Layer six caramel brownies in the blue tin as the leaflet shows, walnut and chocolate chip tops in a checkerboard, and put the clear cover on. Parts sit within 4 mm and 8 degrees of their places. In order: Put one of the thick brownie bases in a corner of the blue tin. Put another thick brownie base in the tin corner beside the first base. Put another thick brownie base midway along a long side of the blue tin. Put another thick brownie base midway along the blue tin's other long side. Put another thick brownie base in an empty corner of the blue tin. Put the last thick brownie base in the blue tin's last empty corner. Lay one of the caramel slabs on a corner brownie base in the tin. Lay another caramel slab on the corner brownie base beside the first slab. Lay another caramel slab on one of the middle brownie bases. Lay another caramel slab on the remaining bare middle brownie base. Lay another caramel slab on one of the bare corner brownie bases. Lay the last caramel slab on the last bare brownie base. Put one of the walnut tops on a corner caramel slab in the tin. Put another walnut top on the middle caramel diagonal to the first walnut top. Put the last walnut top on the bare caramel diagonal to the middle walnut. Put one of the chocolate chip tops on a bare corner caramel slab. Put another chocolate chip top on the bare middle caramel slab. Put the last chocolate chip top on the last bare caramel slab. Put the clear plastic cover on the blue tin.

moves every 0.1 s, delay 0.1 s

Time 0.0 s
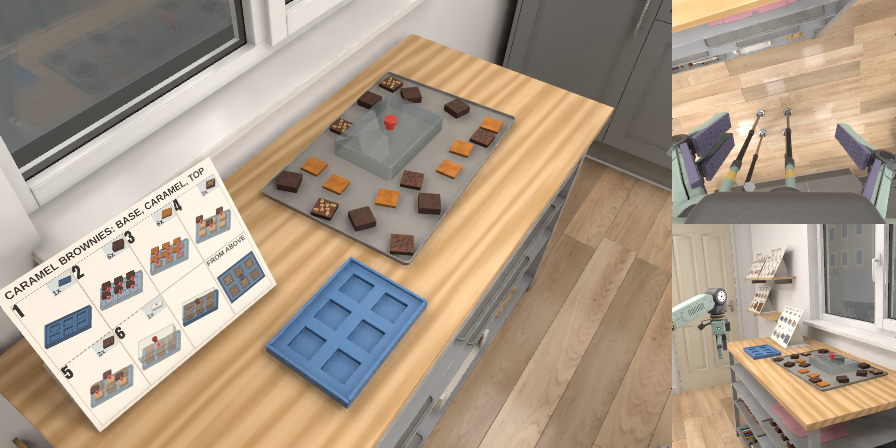C548 R675695484500600500577500563120e759664468

hold
B503499502
B509497506
B519495512
B529492519
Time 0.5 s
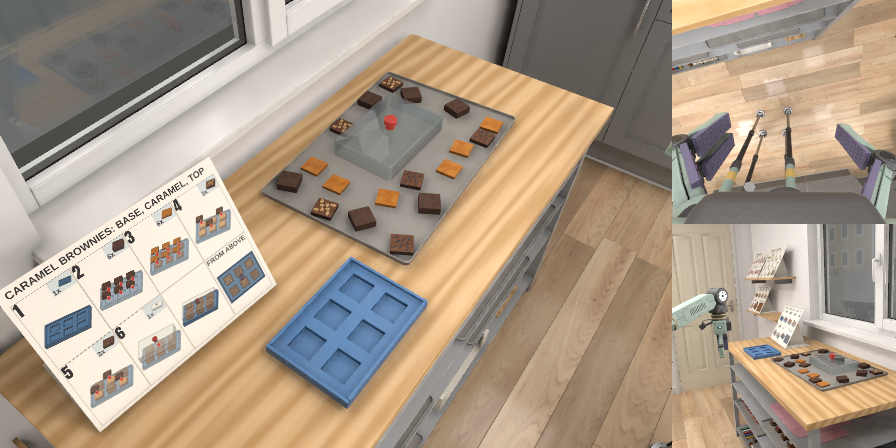C548 R672694486500600500576500565120e756664472

B539490525
B547488530
B554486534
B559485538
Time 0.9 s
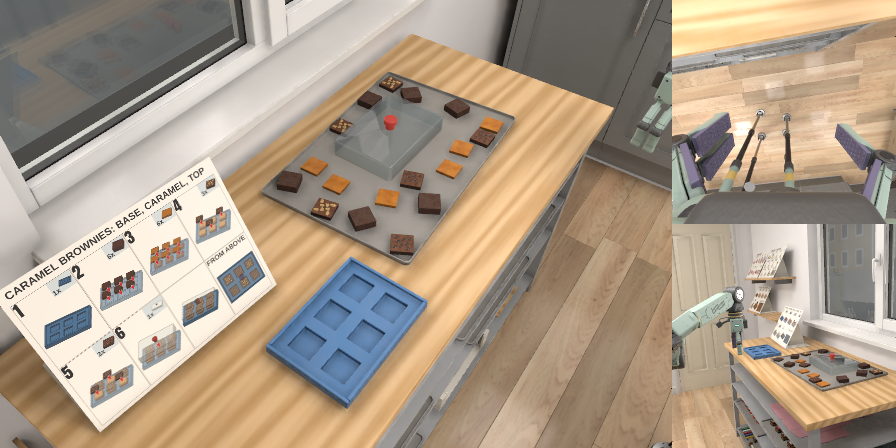C548 R653695498500600500570500571120e738664491

B563484540
B566484543
B569483544
B568483544
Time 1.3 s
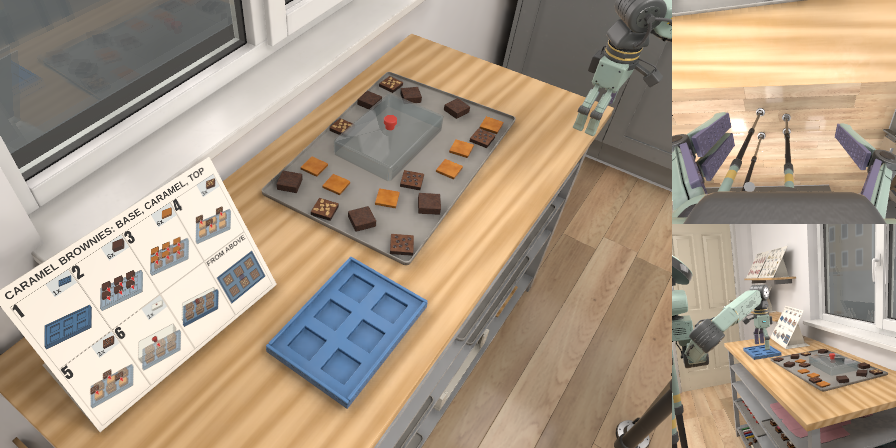C548 R625695512500600500561500579120e710664515

B567484543
B564485541
B559485538
B554486536
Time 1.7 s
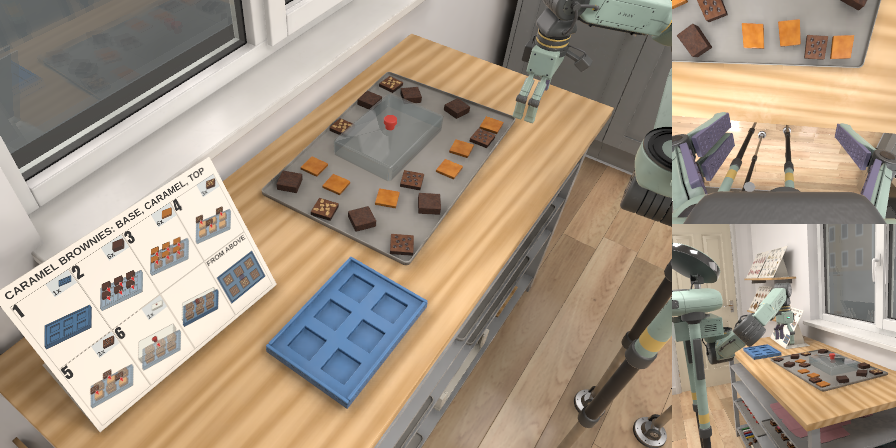C548 R595695522500600500551500586120e679664536

B546488530
B539490525
B531492520
B521494514
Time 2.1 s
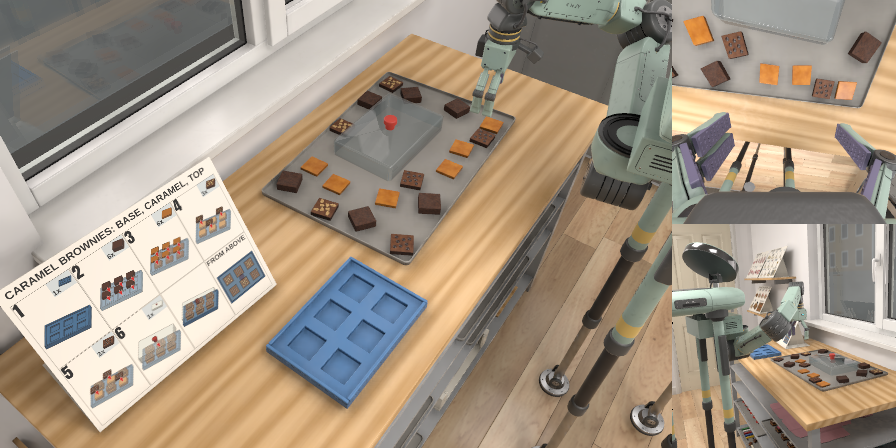C548 R575695527500600500544500590120e658664547

B511497508
hold
hold
hold
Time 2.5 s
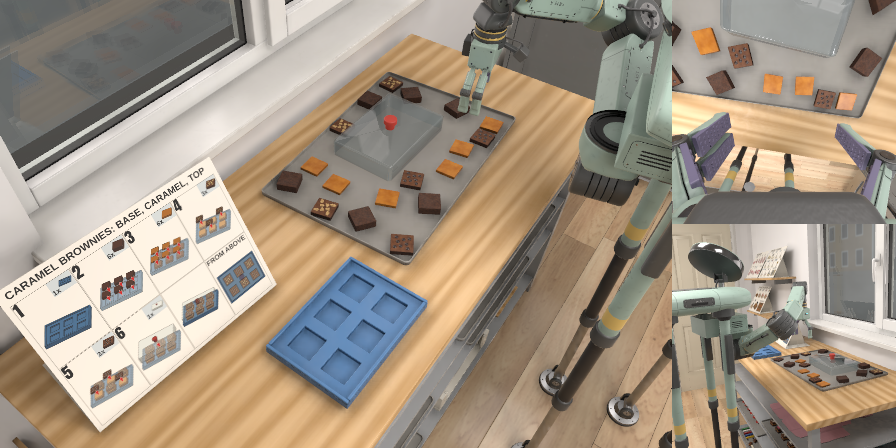C548 R573695527500600500543500590120e655664548

hold
hold
hold
R498503499500501500460
R495508497500502500460
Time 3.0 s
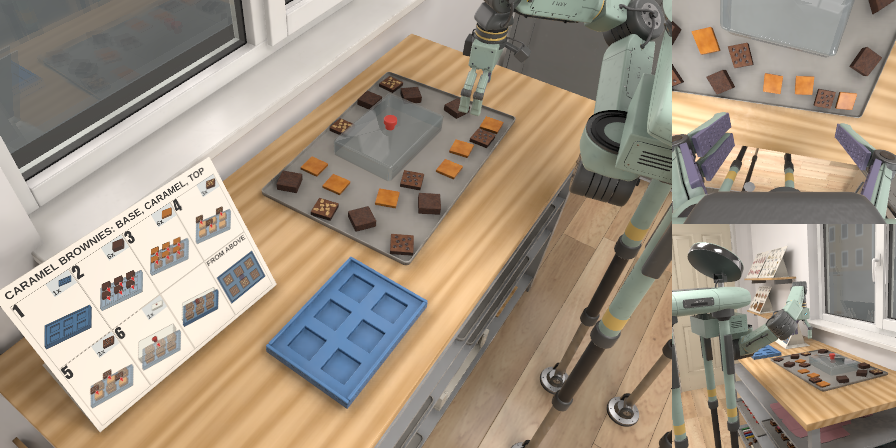C548 R572695527500600500543500590120e655664549

R489514491500504500460
R481518485500506500460
R471522478500510500460
R463525472500513500460e458497508
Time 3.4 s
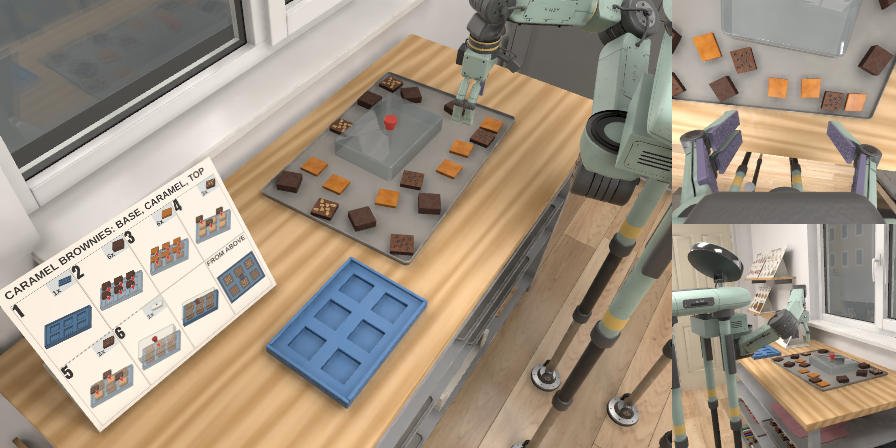C548 R566701523500600500549500587096e648662550

R458526468500515501467e449499508
R457526467500515501500e443508509
R456524466500515501500e440507504
R456520467500515501500e439512501
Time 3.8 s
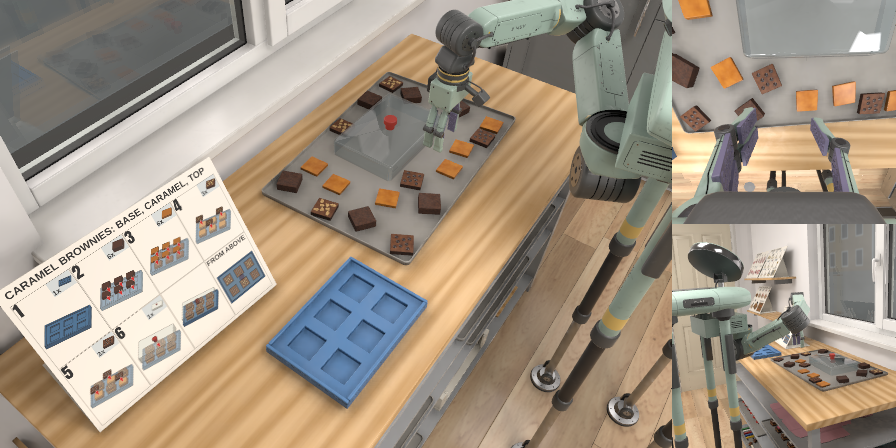C548 R549712510501600500567499574060e624664553

R456514466500516501500e440509496
R456510466499516501500e440513492
R456505467500515501500e445506486
R456502467500515501500
